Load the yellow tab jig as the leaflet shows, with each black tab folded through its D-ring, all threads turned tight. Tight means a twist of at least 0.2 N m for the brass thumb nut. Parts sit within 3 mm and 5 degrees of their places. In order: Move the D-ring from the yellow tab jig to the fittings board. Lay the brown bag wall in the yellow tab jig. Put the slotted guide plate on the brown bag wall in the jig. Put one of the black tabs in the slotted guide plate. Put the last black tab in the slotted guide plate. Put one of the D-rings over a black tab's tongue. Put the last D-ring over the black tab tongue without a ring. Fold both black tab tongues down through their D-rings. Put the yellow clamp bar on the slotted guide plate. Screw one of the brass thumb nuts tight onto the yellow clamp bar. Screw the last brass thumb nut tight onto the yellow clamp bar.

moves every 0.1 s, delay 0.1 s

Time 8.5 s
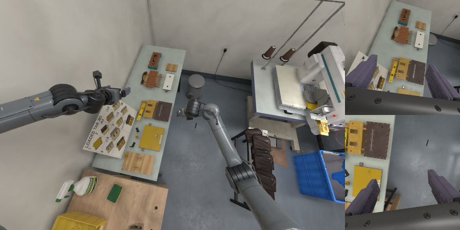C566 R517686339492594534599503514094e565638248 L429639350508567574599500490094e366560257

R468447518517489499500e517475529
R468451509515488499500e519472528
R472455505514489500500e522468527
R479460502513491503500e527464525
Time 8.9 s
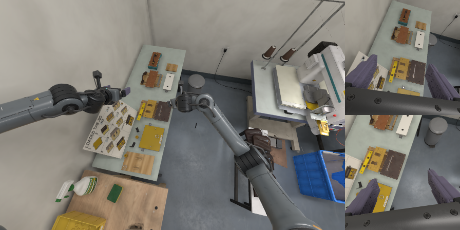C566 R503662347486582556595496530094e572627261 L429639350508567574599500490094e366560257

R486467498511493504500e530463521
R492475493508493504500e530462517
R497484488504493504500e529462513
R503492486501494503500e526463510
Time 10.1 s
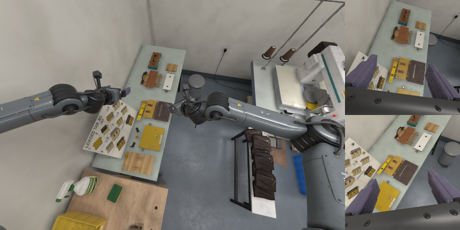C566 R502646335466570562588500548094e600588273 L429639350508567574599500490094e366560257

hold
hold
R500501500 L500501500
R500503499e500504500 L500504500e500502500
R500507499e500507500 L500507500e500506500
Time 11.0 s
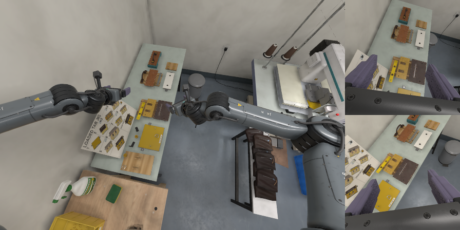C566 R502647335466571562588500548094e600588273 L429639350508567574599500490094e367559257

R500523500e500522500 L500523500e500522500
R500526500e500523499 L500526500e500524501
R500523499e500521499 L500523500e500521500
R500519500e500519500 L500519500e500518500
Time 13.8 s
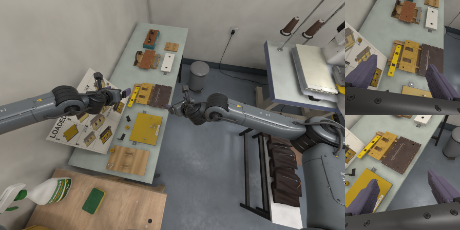C566 R502648335466571562588500548094e600589273 L429641350508567574599500490094e367560257

R500518500e500518500 L500518500e500518500
R500517500e500518500 L500518500e500518500
R500518500e500518500 L500518500e500518500
R500518500e500518500 L500517500e500518500
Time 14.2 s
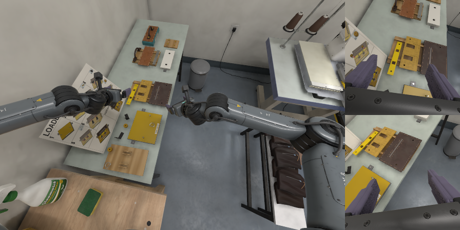C566 R502648335466571562588500548094e600589273 L429641350508567574599500490094e367560257

R500518500e500518500 L500518500e500518500
R500518500e500518500 L500518500e500518500
R500517500e500517500 L500517500e500518500
R500515500e500516501 L500515500e500516499
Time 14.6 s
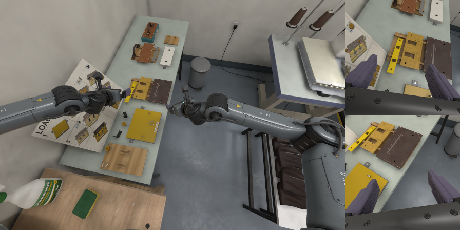C566 R502648335466571562588500548094e600589273 L429641350508567574599500490094e367560257

R500511500e500514501 L500511500e500514499
R500507500e500510501 L500507500e499510500
R500503500 L500503500
hold
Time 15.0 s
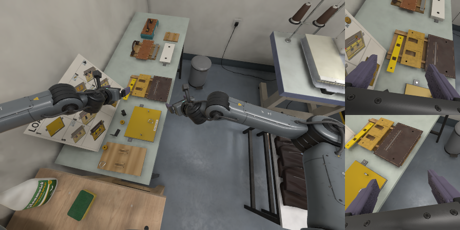C566 R502646335466571562588500548094e600588273 L429638350508567574599500490094e367559257

hold
hold
hold
L501501499499500500500
L509499491495501501500
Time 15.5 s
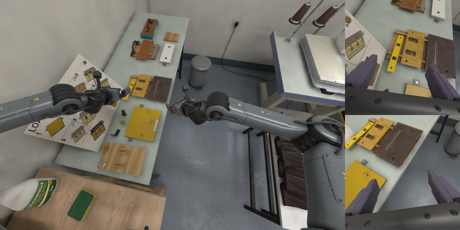C566 R502647335466571562588500548094e600589273 L429639350508567574599500490094e367560257

L519498482490503503479
L531504473485504504500
L540512466481504504460
L543519464480504504460e538488535
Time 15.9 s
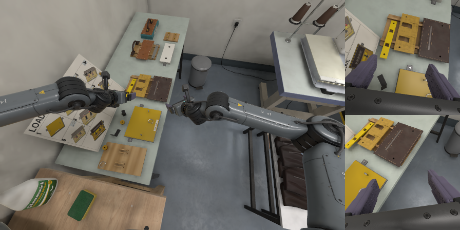C566 R502647335466571562588500548094e600589273 L439640340508579561599502485094e371556262

L543524466480504504460
L540531468481505504467
L537536472482505503500
L530540479485504502500
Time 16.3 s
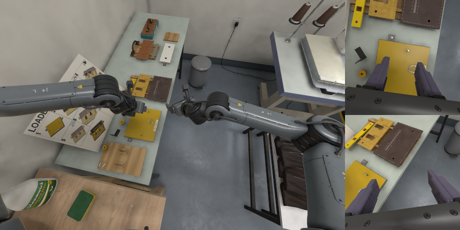C566 R502646335466571562588500548094e600588273 L457652326506594535597502477046e388554277

L521540486489503501500
L511533492494501501500
L505523497497500500500e510510505
L501511500
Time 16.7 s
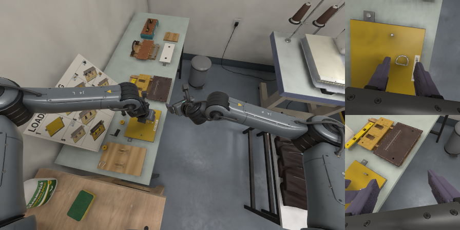C566 R502646335466571562588500548094e600588273 L465667320505598521597500474046e400562285

hold
L499500501
hold
L500502500
L501509501
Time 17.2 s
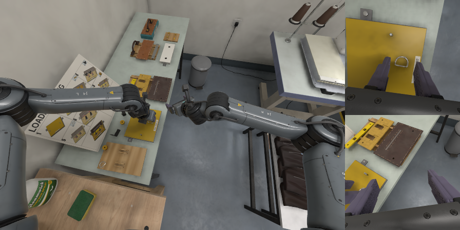C566 R502647335466571562588500548094e600589273 L465669321506598520597500474046e402563285

L501517503
L501519503
L501516502
L500510501
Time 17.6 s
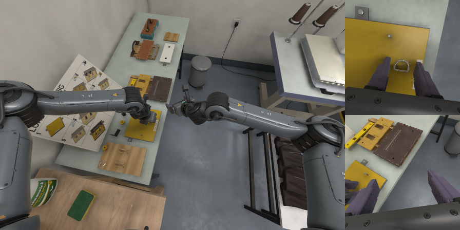C566 R502647335466571562588500548094e600589273 L466675322506598520597500474046e403567286

L500503500
hold
L500500500500500501460
L500500500500500501460
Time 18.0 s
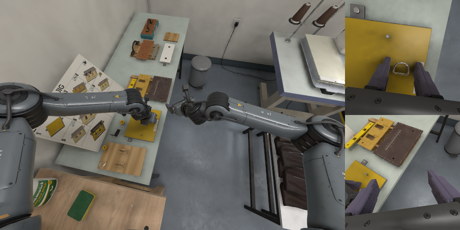C566 R502647335466571562588500548094e600589273 L466678322506598520597500474046e404569286

L500500500500500500460
hold
hold
L500500500500500500462
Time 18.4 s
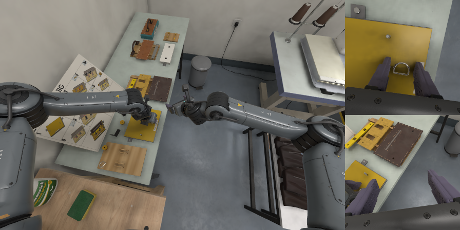C566 R502647335466571562588500548094e600589273 L466678322505598520597500474038e404569286

hold
hold
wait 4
L500489498500502500500
L499477494500506500500
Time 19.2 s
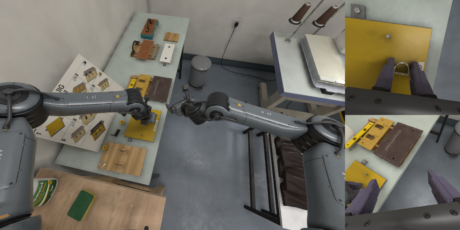C566 R502647335466571562588500548094e600589273 L466677321505598520596500474032e404569286

L495473481499518501500
L492475466497531503500
L491481456497537503500e479478488
L490488452497539502500e477483486
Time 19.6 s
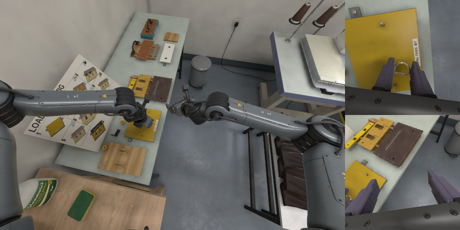C566 R502647335466571562588500548094e600589273 L463666311509598516582502443032e397561283

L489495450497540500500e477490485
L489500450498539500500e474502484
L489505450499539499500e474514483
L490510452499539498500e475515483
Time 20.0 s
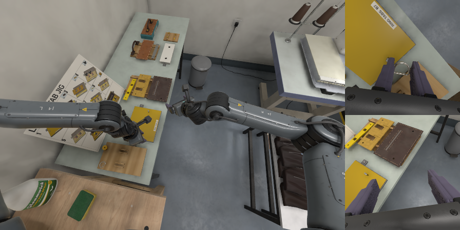C566 R502647335466571562588500548094e600588273 L459664289514599506535501406032e387557277

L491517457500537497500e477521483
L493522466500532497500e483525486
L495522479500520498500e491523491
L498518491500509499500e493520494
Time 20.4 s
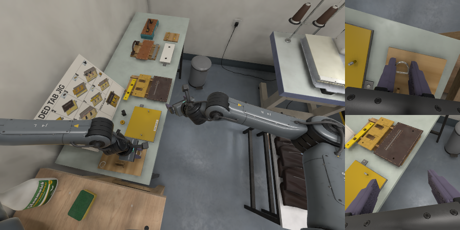C566 R502647335466571562588500548094e600589273 L455672272519598497484500401016e377567270

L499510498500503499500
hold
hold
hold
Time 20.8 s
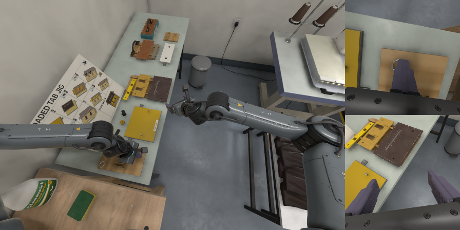C566 R502647335466571562588500548094e600589273 L454676270520598496480500402000e376572268

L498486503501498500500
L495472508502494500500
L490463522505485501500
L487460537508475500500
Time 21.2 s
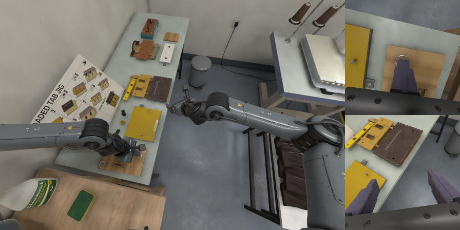C566 R502647335466571562588500548094e600589273 L453667273520598500487503401000e373568266

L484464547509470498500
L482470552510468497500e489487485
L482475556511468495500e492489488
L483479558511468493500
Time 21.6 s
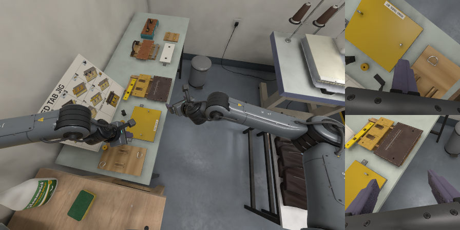C566 R502647335466571562588500548094e600589273 L446652295518595524533517407000e367561258

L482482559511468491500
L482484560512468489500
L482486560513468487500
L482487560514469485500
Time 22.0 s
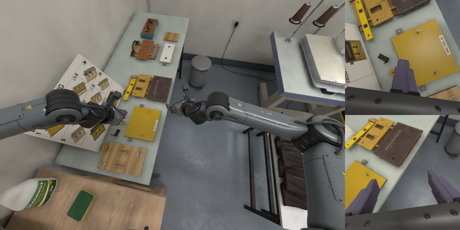C566 R502646335466571562588500548094e600588273 L438644321514587548576522438000e365560255

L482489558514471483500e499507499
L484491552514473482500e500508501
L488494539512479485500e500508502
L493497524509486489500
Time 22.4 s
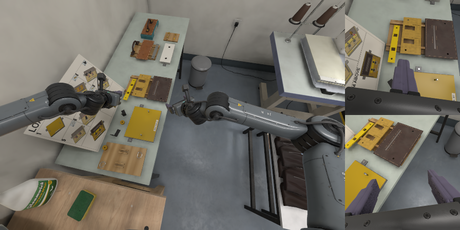C566 R502647335466571562588500548094e600588273 L430639345509572569598507480000e365564255

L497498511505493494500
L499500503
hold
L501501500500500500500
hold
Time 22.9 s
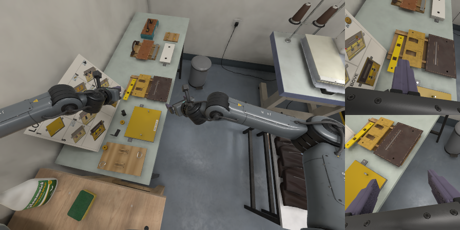C566 R502647335466571562588500548094e600589273 L428639350508567574599500489000e365566255

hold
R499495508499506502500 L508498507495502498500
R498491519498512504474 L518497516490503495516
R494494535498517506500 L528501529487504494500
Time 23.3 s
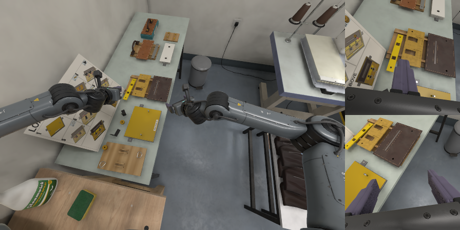C566 R502646336468571563590502544094e599589274 L430639351510569572599499488000e366565257

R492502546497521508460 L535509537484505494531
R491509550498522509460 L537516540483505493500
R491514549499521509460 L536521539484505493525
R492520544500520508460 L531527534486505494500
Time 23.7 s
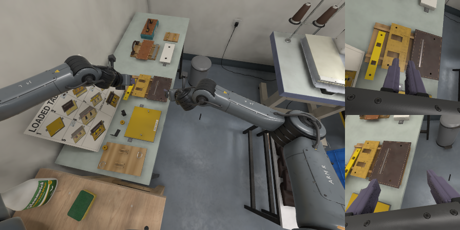C566 R499646354479570568598514516083e585592279 L444642366522582553597485483023e383565274

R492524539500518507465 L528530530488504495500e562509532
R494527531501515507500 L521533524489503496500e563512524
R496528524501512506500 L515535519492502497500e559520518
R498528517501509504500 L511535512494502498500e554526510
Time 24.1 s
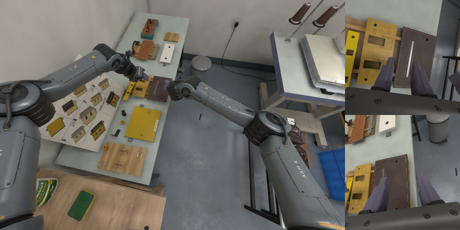C566 R495656372490569572596525490045e569597281 L457655380532588534595473481034e410570288

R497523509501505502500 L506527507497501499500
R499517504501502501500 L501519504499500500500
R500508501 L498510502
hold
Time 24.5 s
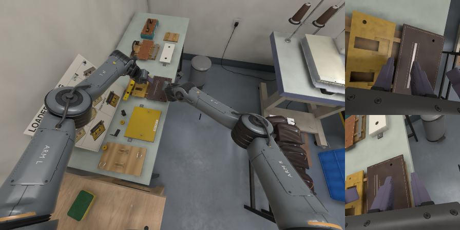C566 R494666377494568573594529481034e560600281 L460667383534590528593470481034e428580291

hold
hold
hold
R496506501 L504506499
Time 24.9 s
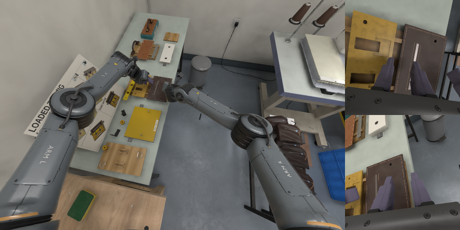C566 R494667377494567574594529481034e561601280 L460668383534590528594470481034e429581291

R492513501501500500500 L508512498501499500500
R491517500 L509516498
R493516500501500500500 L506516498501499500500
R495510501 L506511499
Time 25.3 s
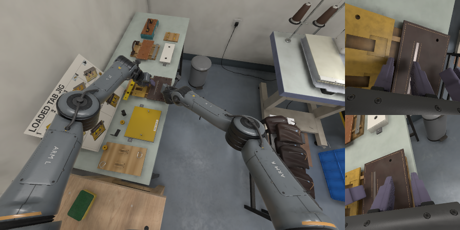C566 R491672377494567574594529481034e556602280 L463674383534590529594471482034e431583290

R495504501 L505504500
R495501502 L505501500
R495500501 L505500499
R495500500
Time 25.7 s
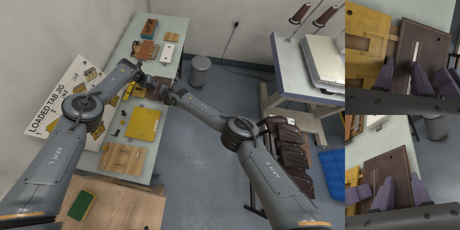C566 R490675378494566575594529481034e552603279 L465676382533589530594471482035e433586290

hold
hold
R495491498501499501500 L503491497
R494482494 L501483493
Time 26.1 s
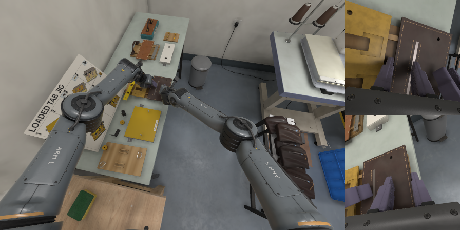C566 R489674378495566575594528481035e551603279 L465675382533590530594472482035e432585290

R488480484500499501500 L496481483e455483498
R483483471 L491484471e442486492
R479488460 L487486461499501499500
R478492456 L485490456
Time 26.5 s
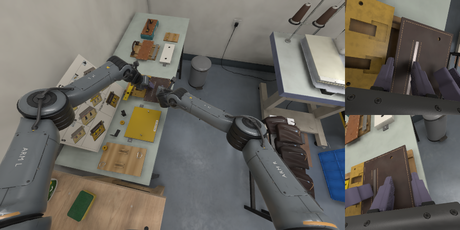C566 R485667369495566575594528482035e557602280 L461668373532590530594472482035e414578289

R478493456499500501500 L485492455
R478495456 L485494455499501498500
R477496455 L484496455
R478498455 L485498454
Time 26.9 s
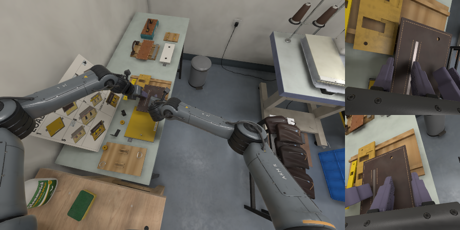C566 R477664350495567574594528481035e560607277 L453665354532590529594472482035e391575279

R478499455 L485500454
R477500455 L485501455
R477502456499500502500 L484503456499501499500
R479504458 L485505458
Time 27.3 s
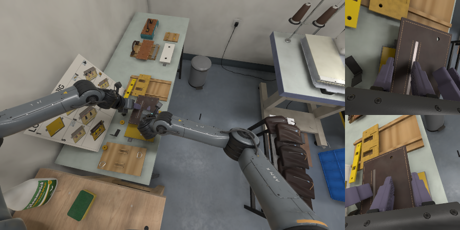C566 R469664330495567574594528481035e557614273 L444665334532590529594472482035e375574267

R484508469 L491508468499501498500e483498480
R489511482 L496511481e492502489
R494508493500499501500 L501507493e497502496
Le500500500
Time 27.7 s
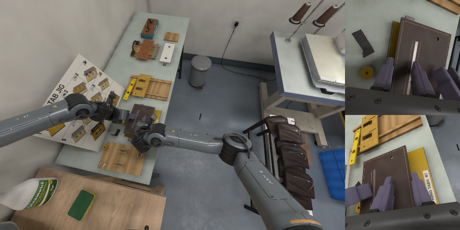C566 R464669319495568574594528480035e553618270 L439670323533590528594472482035e367574258

L504500499
hold
hold
R498500499 L504500499
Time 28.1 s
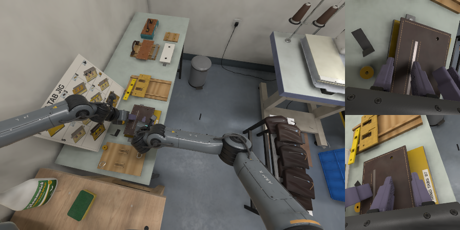C566 R464669319495568573594528481035e553618270 L439670323533590528594471482035e367574258

R498501498 L505502498
R497502498 L505503498
R497503499 L504504499
R497504500 L504505499
